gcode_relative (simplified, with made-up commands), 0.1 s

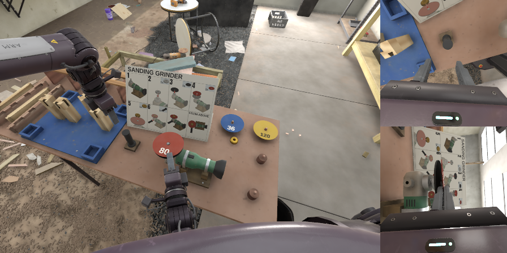R 413 15 171, 99 4 -10, 10 0 99, 1. L 591 218 227, 0 0 -100, -78 -62 0, 52. Base. Camera 128 -11 723, 59 -10 -80, -16 -99 0

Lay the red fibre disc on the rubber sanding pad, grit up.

T1 G91 G1 X0.0 Y0.0 Z0.0 A0.0 B0.0 C0.0 S16.3
